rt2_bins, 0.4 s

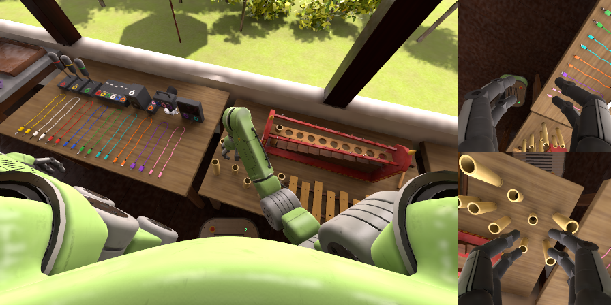R 436 -26 243, 0 0 -100, -5 100 0, 45, tips 18 -31 147, 18 30 146, -18 30 147, -18 -30 147. L 259 600 387, 0 0 -100, 99 15 0, 64, tips 18 40 147, 18 -39 146, -18 -39 146, -18 40 146. Base. Head 0 63. Camera 95 2 927, 45 0 -89, 0 -100 0

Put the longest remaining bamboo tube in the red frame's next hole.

0 125 193 99 127 128 66 165 128 128 128 128 128 128 128 128 128 128 128 128 128 128 128 128 128 128 125 128 128 128 128 128 128 128 128 128 128 128 128 128 128 128 128 128
